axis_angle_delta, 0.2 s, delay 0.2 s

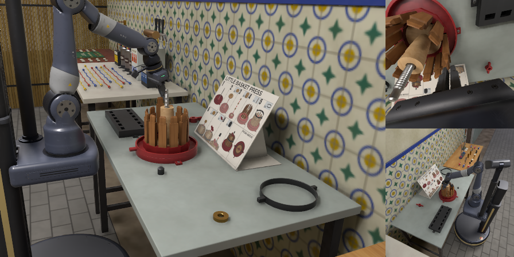R 472 58 207, 32 1 -95, -12 99 -3, 6. Base. Camera -16 -1335 587, 38 86 -33, 92 -40 3

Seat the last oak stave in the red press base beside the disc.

position: 0.0 -0.3 -0.2; rotation: -0.28 0.04 -0.96 0.3; gripper: 0.7
base: 0.0 0.0 0.0
